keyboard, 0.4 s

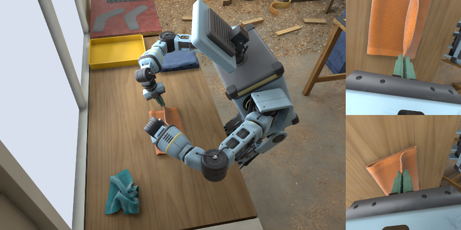R -59 1111 1059, 43 89 -12, 89 -40 20, 3. L -9 1111 801, 34 90 29, 89 -40 20, 4. Base. Camera 1198, 0 75 66, 100 0 0

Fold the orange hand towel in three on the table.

R> a28 f23 s7 i2 l7 x1 L> a28 f23 s6 i1 l7 x1
